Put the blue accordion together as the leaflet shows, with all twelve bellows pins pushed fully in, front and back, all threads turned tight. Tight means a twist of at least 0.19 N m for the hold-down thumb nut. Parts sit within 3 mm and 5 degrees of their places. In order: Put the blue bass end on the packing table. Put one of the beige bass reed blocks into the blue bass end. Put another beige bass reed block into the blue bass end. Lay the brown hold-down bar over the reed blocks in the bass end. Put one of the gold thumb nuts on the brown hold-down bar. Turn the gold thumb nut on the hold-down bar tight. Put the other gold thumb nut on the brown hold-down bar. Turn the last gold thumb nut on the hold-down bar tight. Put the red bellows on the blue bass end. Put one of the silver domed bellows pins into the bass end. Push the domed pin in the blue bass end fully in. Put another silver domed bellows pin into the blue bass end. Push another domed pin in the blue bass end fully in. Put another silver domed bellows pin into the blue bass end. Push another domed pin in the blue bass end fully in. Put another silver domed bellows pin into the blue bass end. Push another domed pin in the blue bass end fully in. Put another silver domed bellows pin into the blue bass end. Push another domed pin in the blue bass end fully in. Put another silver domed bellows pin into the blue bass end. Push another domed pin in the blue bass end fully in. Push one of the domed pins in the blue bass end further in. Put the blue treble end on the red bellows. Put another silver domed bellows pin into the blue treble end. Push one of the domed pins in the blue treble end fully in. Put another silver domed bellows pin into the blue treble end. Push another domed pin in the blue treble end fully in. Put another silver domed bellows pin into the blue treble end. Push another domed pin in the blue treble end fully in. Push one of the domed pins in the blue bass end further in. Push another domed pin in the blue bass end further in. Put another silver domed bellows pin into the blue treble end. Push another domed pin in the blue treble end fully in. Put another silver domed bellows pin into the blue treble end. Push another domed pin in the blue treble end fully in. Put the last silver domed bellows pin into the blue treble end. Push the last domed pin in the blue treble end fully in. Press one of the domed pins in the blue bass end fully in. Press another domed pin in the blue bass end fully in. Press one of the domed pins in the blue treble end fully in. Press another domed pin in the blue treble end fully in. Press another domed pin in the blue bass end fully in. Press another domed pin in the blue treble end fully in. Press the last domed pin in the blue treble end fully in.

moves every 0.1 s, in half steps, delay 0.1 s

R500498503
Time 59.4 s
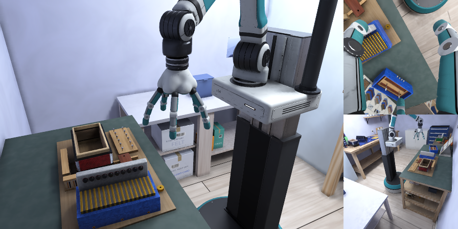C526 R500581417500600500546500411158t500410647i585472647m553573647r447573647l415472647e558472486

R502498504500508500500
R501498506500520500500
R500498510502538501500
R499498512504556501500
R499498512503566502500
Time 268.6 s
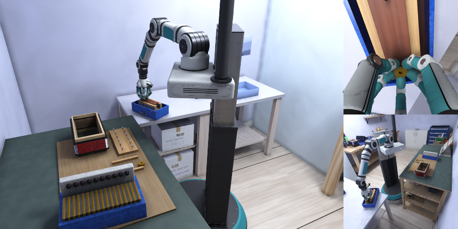C526 R445681700500600500410500543018t500483645i516494645m511513646r490514645l483494645e481547636

R502494501502608501500
R502494501502608501500
R503494500502608501500
R503494500500608500500
R503494500500608500500
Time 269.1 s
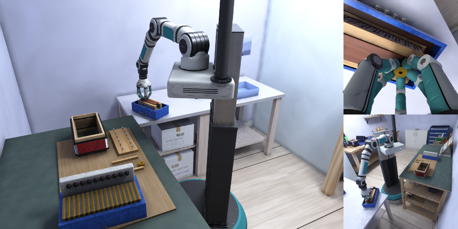C526 R445681700500600501487499599018t500483645i516494645m511513646r490514645l483494645e480547635

R503494500500608500500
R503494500502608501500
R503494500502610501500
R503494500500610500500
R503494500500608500500
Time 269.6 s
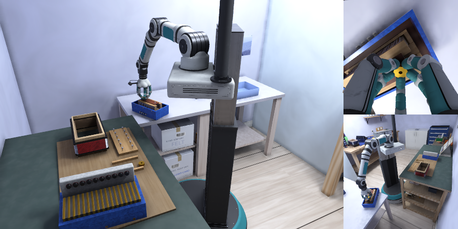C526 R445681700500600500570499572018t500483645i516494645m511513646r490514645l483494645e480547636

R503494500500608500500
R503494500502608501500
R501494498502608501500
R501494498500608500500
R501494498500608500500
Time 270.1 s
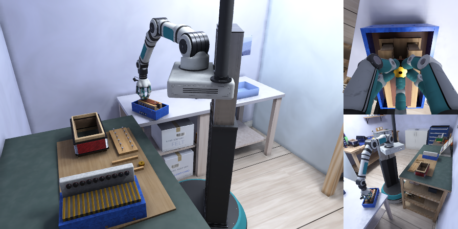C526 R445681700500600500596500471018t500483645i516495645m510513645r490514645l483493645e481547636

R501494498500588500500
R501494498500546500500m487488490l516507490
R501494498500514500500
hold
hold
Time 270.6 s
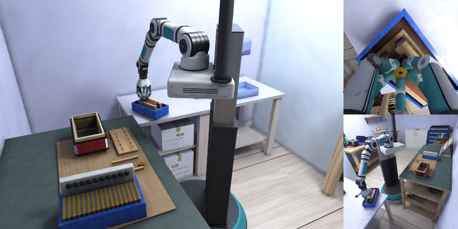C526 R445681700500600500570500428018t500483645i516495645m510513646r490514645l483494645e481547636

hold
hold
R501490498
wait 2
Rt500508495i487503493m489490492r508489493l513505492
Rt500503498i495501497m496496497r503496497l505502497
Rt500499500i501500500m500501500r500501500l499500500
hold
Rt500499500m500500499r500500499
Rt500499500i501500500m500500499r500500499l499500500
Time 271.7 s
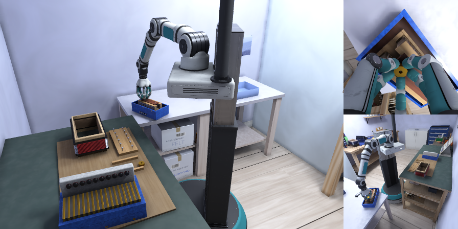C526 R445680700500600500570500428022t500482645i518494646m512515646r488516646l481494646e481547636

Rt500497500i502499500m501501500r499501500l498499500
Rt500497500i504498500m502503500r498503500l496499500
Rt500497500i503499500l497499500
Rt500498500m502503500
R501498498500498500500t500497501i502499501r499502501
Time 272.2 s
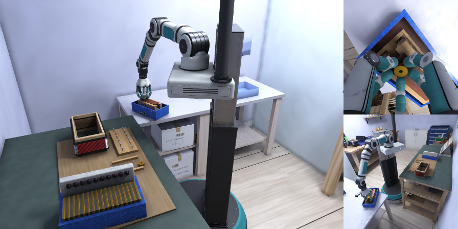C526 R445680700500600500570500428028t500478645i521493646m513518646r487518646l478493646e481547636

R501498498500482500500i502499501m501502501r499501501l499500501
R501498498500462500500t500498501i502499501r499501501l498500501
R502498497500434500500t500498501
R502496497500410500500i502500500r499501500
R501496498500398500500m500501500
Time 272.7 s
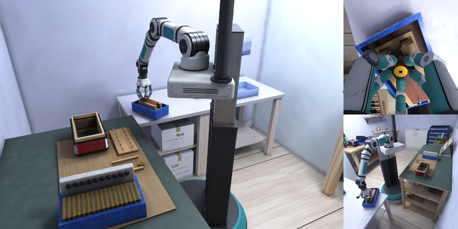C526 R445680700500600500591499458033t500475646i523492646m515520647r486520647l476492647e481547636

R501496498500394500500i501500500
R501498498500394500500
R501498498502394501500
R503498500500394500500
R503498500500394500500
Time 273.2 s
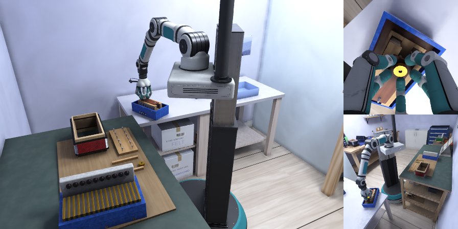C526 R445680700500600501586499551034t500475647i524492646m515521647r485521646l476492647e480547635

R501498498500394500500
R501496498500394500500
R501496498500394500500
R502498497500394500500
R502498497500394500500
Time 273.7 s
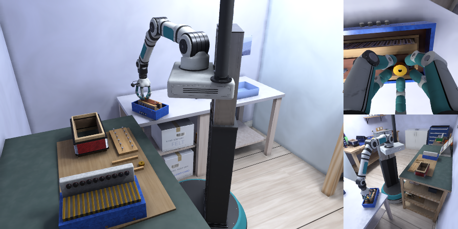C526 R445680700500600501496499600034t500475647i524492646m515521647r485521646l476492647e481546635

R501498498500394500500
R501498498500396500500
R501498498500396500500
R501496498500394500500
R501496498500394500500
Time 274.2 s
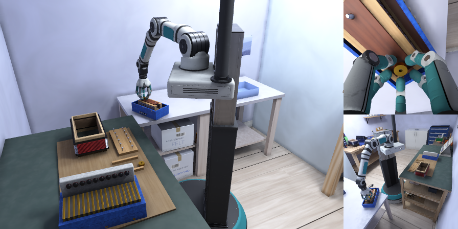C526 R445680700500600500415499553034t500475647i524492646m515521647r485521646l476492647e481546636

R501498498500394500500
R501498498501394498500
R502498497501394498500
R501496498500394500500
R501498498500394500500
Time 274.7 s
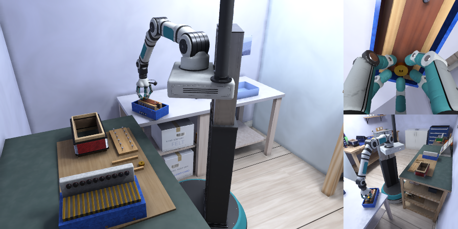C526 R445680700500600500409500459034t500475647i524492646m515521647r485521646l476492647e481547636

R503498500500394500500
R501498498500394500500
R501496498500396500500
R501496498500396500500
R501498498500394500500
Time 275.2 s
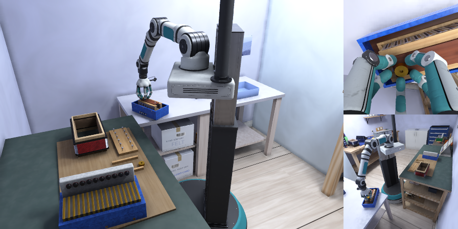C526 R445680700500600500473500404034t500475647i524492646m515521647r485521646l476492647e481547636

R502498497500410500500
R502498497500450500500
hold
hold
hold
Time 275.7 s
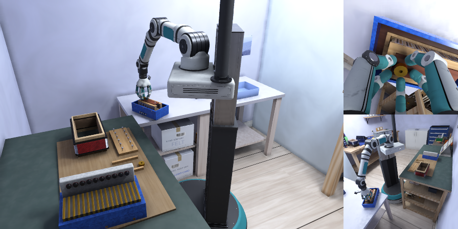C526 R445680700500600500524500403034t500475647i524492646m515521647r485521646l476492647e481547636

hold
R501498498
R501500498
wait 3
Rt500503500i498501500m498497500r502498500l503501500
Rt500505500i496501500m497495500r503496500l505501500
Rt500505500i495501500
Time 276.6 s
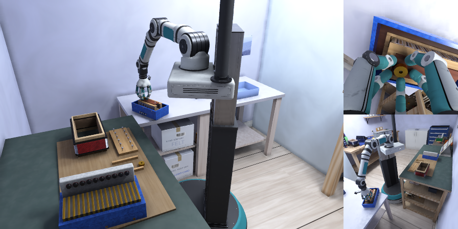C526 R445680700500600500523500403030t500477647i523493647m513519647r486519647l478493647e481547636

Rt500505500i495501500m497496500r503496500l505501500
Rt500501499i499500499m499498499r501499499l502501499
Rt500505497i493502496m495493496r504494496l508503496
R503498500500506500500t500509495i488504493m492488492r508489493l513504493
R503498500500524500500m492489493
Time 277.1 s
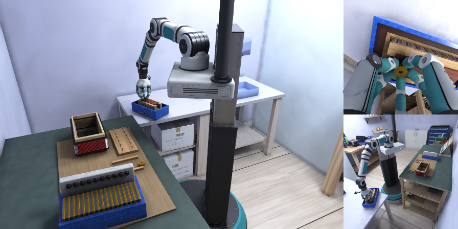C526 R445681700500600500523500403021t500482645i518494645m511515646r489516645l483494646e481547636

R501496498502550501500
R501496498502580501500m492490493r507490494l512503494
R501496498500598500500t500508496i490505494m491489492r508489493l513503493
R503496500500606500500t500509495i488506493m490488491r509488492l515504491
R503496500500608500500t500511494i486507492m488486490r510487491l516504490
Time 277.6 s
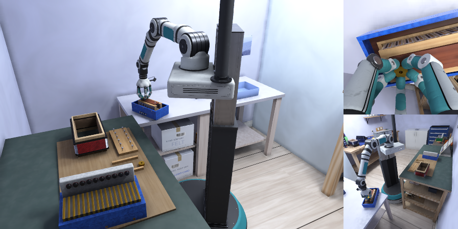C526 R445681700500600500452500412019t500483645i516494644m511514646r489515645l484495645e481547636

R501496498502608501500i485507491m488485489r510486490l517504490
R501496498502608501500
R501494498500608500500
R500494500500608500500
R500496500500608500500
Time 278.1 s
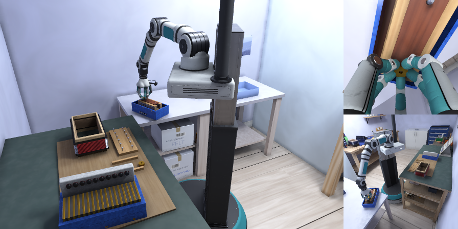C526 R445681700500600500400500493018t500484645i516494644m511514646r489514645l484495645e481547636

R500494500502608501500
R500494500502608501500
R502494501502608501500
R502494501500608500500
R502494501500608500500i486508491m487486489l517503490
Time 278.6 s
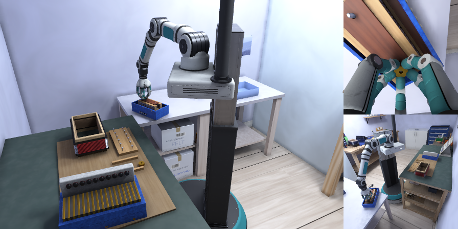C526 R445681700500600500440500580018t500483645i516494645m511513646r489514645l484495645e481547636

R502494501502608501500
R502494501502608501500
R502494501502608501500
R502494501502610501500i486508491r511487491
R502494501502610501500
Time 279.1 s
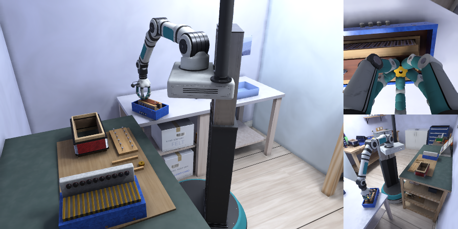C526 R445681700500600501535499594018t500483645i516494645m510514645r489514645l484494645e480547635

R502494501500608500500
R502494501500608500500
R502494501502608501500
R503494500502608501500
R503494500500608500500
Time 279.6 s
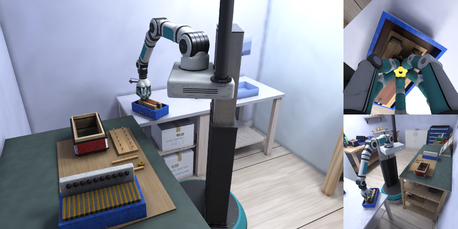C526 R445681700500600500598500522018t500483645i516494645m510514645r489514645l484494645e481547636

R503494500500608500500
R503494500500608500500
R503494500502608501500
R503494500501592498500
R503494500501550498500m488486490r512488490l517504490
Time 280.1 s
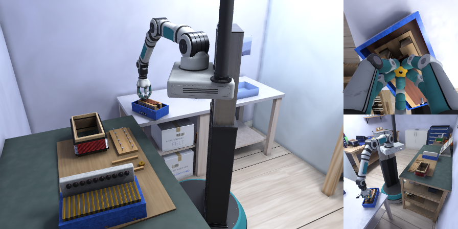C526 R445681700500600500579500439018t500483645i516494644m510514645r489514645l484494645e481547636

R503494500500516500500
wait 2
Rt500507496i492505495m493491494r508492494l511503494
Rt500501499i498501499m499498499r501499499l502500499
Rt500499500i501500500m500501500r500501500l499500500
Rm500501500
R501496498t500499500i501500500m500501500r500500499
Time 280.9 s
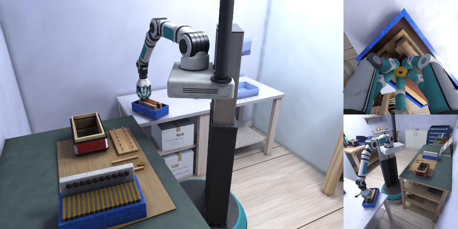C526 R445681700500600500569500428022t500482645i517494645m511515646r488516646l482494646e481547636

Rm501501499r500500499l500500499
Rt500496500i504499500m503503499r498503499l497499499
Rl497498499
Ri502499500m502502500
Rt500498501i502500501m502503501r499501501l498499501
R502498497500492500500t500498501i502500501r500501501l498500501
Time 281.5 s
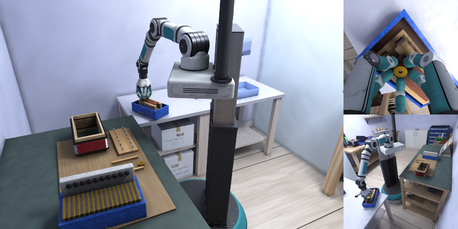C526 R445680700500600500570500428029t500478646i521493645m513518645r486519645l479493645e481547636

R501498498500474500500t500498501i503500501r500501501l498500501
R501496498500450500500t500498500r500501501
R501498498500424500500i502499501
R502498497500404500500t500499500
R501498498500396500500
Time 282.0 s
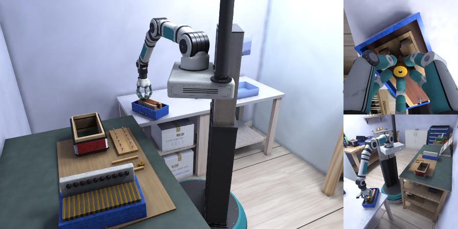C526 R445680700501600500590499457033t500475646i523493646m514520646r485520647l477493646e481547636

R501496498500394500500
R501498498500394500500
R501498498500394500500
R501498498500394500500
R501498498500394500500
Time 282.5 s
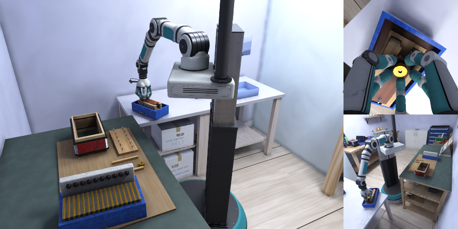C526 R445681700501600500587499550034t500475646i524492646m514520646r485520647l477493646e480547635

R501498498500394500500
R501496498500394500500
R501496498500394500500
R502498497500394500500
R504500498500394500500
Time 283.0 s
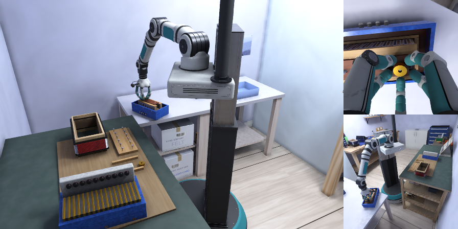C526 R445680700500600501497499600034t500475646i524492646m514520646r485520647l477493646e480547635

R503498500500394500500
R501498498498394499500
R502498497498394499500
R501498498500394500500
R501496498500394500500
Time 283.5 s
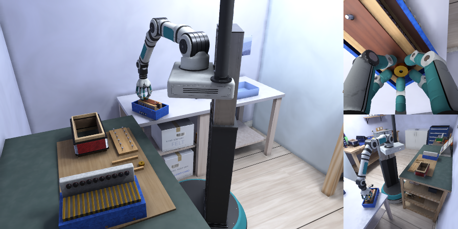C526 R445681700500600500416500554034t500475646i524492646m514520646r485520647l477493646e481547636

R501496498500394500500
R501498498500394500500
R501498498500396500500
R501498498500396500500
R501496498500394500500
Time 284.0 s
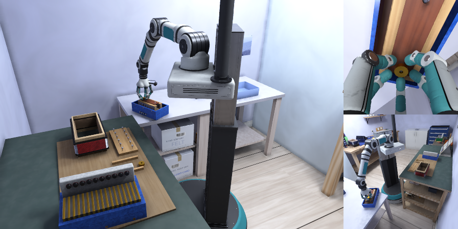C526 R445681700500600500408500461034t500475646i524492646m514520646r485520647l477493646e481547636

R501498498500394500500
R501498498500394500500
R501498498500394500500
R501496498500394500500
R502496497500396500500
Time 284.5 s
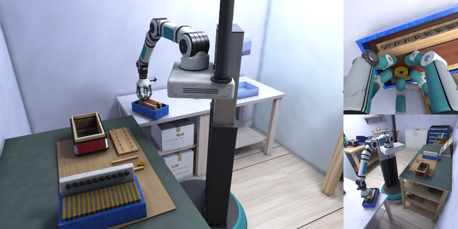C526 R445681700500600500481500402034t500475646i524492646m514520646r485520647l477493646e481548636

R501498498500426500500
R501498498502466501500
hold
hold
Rr501499500
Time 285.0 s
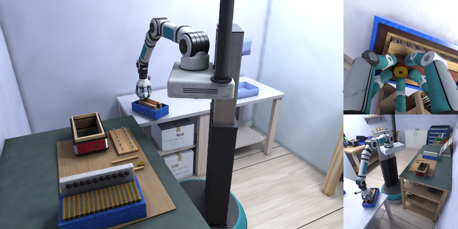C526 R445681700500600500525500403034t500475646i524492646m514520646r485520647l477493646e481547636

Rt500504500i496501500m498497500r503496500l503501500
Rt500505500i496502500
Ri495502500m498496500r503496500l504501500
Rt500504500i495502500m498496500r502497500l504501500
Rt500501500i499500499m500499500r501498499l501500500
Rt500504498i494502497m496495497r505494496l505502497
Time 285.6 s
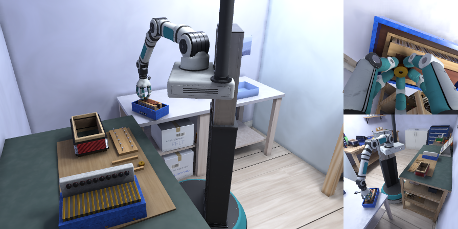C526 R445681700500600500525500403024t500480646i519494647m512517646r488516647l480494646e481547636

Rt500508495i488504493m492490493r509488492l511504493
Rt500513493i483506490m489485489r512484489l517506490
R501496498500514500500m490486490l515505491
R501496498500534500500t500511494i485505491l514505492
R501496498500562500500m491487491
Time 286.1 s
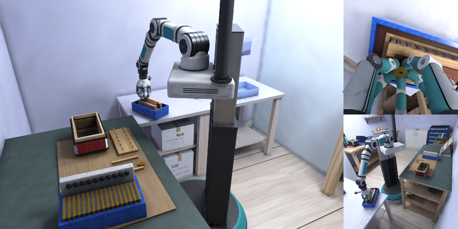C526 R445681700500600500518500402019t500483645i516495645m511514645r490515646l484495644e481547636

R501496498500588500500r509484489
R501496498500604500500l514504492
R503494500502608501500
R503494500502608501500
R501496498500608500500
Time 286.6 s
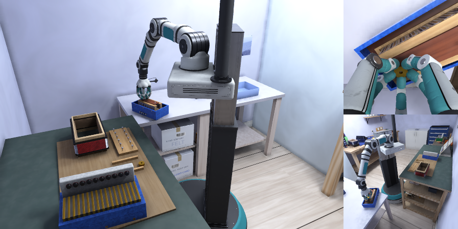C526 R445681700500600500430500428019t500482645i516494645m511514645r491515646l484495644e481547636

R501496498500610500500
R501494498502610501500i485507490l514503492
R501494498502608501500
R500494500500608500500
R502494501500608500500r508484489
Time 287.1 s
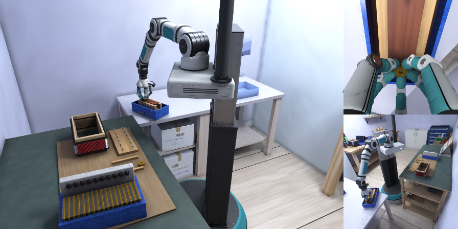C526 R445681700500600500402500520019t500482645i516495645m511514645r490514645l484494644e481547636

R503494500502608501500
R503494500502608501500
R502494501502608501500
R502494501502610501500
R501494498502610501500i485507490r508484490l513505493
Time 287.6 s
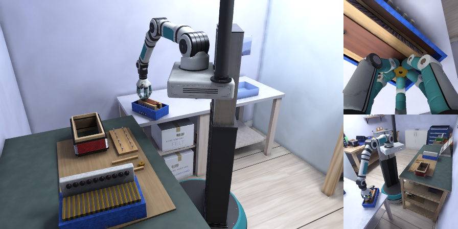C526 R445681700500600501455500589019t500482645i516495645m511514645r490514645l484494644e480547636

R503494500500608500500
R503494500500608500500
R503494500502608501500
R503494500502608501500
R503494500502608501500
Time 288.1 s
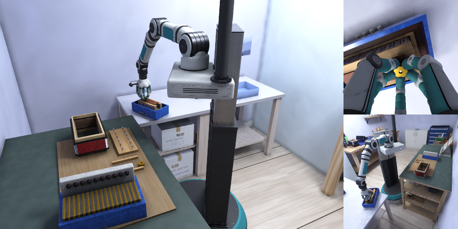C526 R445681700501600500559499581019t500482645i516495645m510514645r489514645l484494645e480547636

R503494500500608500500
R503494500500608500500
R503494500502610501500
R501494498502610501500i485506491m492487492r510485490l513506492
R501494498500608500500
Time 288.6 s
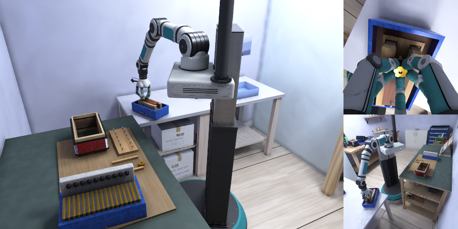C526 R445681700500600500600500504019t500482645i516495645m510514645r489514646l484494645e481548636

R501494498500608500500
R501494498500608500500
R501494498502576501500
R501494498501534498500
hold
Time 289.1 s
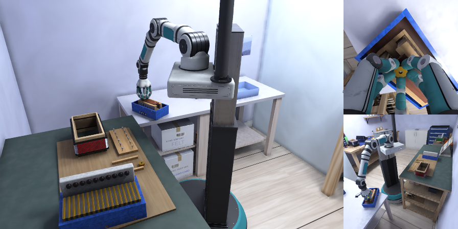C526 R445681700500600500569500428019t500482645i516495645m511514645r490514646l483495645e481548636

R501494498500500500500
hold
Rt500510495i487506492m493488492r508485490l512504493
Rt500504498i494503497m497495497r504493496l506502497
Rt500499500i500500501m500501500r500500501l500501500
Ri501500500r500501500l499500500
Rt500499500m500501500
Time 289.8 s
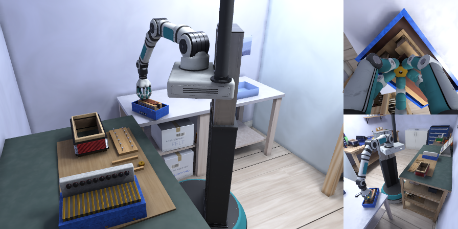C526 R445681700500600500569499428022t500481646i517494646m511516646r489516647l482495645e481548636

Ri501500499r500500499l499500500
Rt500498499i502499499m501501499r499501499l499499499
Rt500497499i503499499m502502499r498502499l497499499
Rt500497500r498502499
Ri503499501r498502500l498499501
Rt500498501i503499501m502502501r498502500l498499501
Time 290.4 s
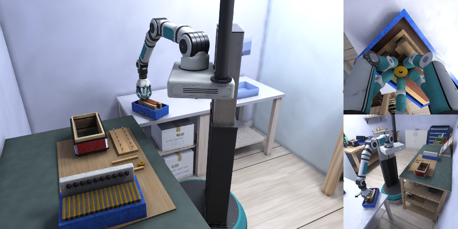C526 R445681700501600500569499428028t500478645i520493644m513518645r487518645l479493644e481548636

R501498498500486500500t500498501i503499502r498502501l498499502
R501498498500466500500t500498501m501502501l498499501
R501498498500438500500i502499501l498499501
R502498497500414500500
R502498497500400500500
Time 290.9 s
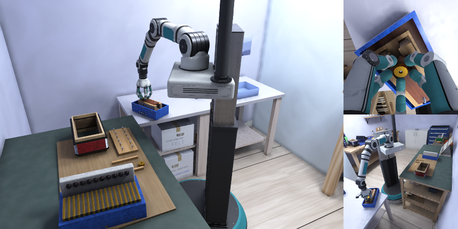C526 R445681700501600500589499454033t500475646i523492646m514520646r485520646l477492646e480548636

R503496500500394500500t500499500
R503496500500394500500m501501501
R501496498500394500500
R501498498500394500500
R501498498500394500500
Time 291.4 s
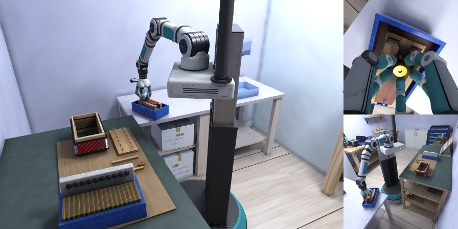C526 R445681700501600500588499548034t500475646i524492646m515521647r485520646l477492646e480547635

R501498498500394500500
R501498498500394500500
R501498498500394500500
R501498498500394500500
R501496498500394500500
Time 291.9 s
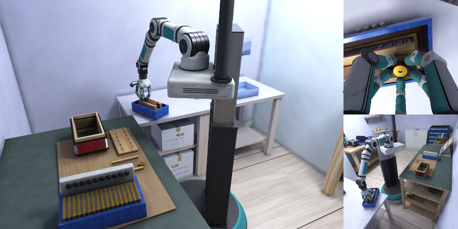C526 R445681700500600501510499600034t500475646i524492646m515521647r485520646l476492646e480547635

R502496497498394499500
R502498497498394499500
R501498498500394500500
R503498500500394500500
R503496500500394500500
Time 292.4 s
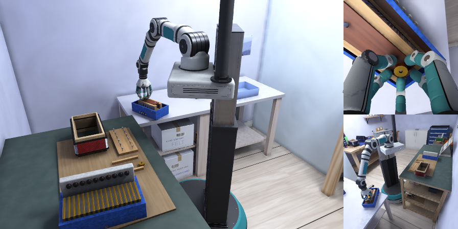C526 R445681700500600501423500564034t500475646i524492646m515521647r485520646l476492646e481547636

R501498498500394500500
R501498498500394500500
R501498498500394500500
R501496498500394500500
R501496498500394500500
